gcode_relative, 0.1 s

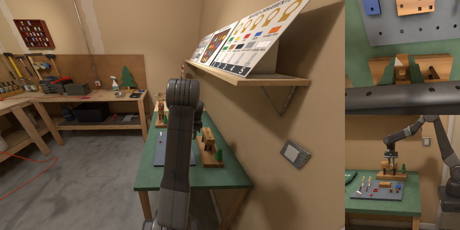R 574 -167 174, 1 1 -100, 100 0 1, 21. Base. Camera -77 -2 693, 88 -2 -47, -2 -100 0

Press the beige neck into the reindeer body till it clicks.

G91 G1 X-0.8 Y-19.7 Z12.1 A0.1 B-0.1 C-0.2 S0.4
